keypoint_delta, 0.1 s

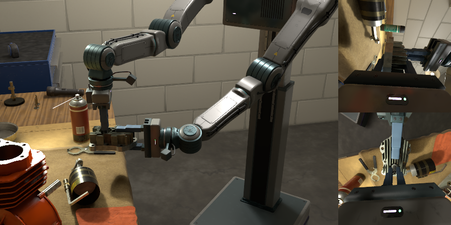R -195 543 1115, 0 100 0, 7 0 -100, 10. L -148 584 1111, -100 1 7, -1 -100 0, 46. Camera 709, 0 41 91, 100 1 0

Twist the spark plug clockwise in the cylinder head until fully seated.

R501500499513500488486500516 L500499501501508499500488499
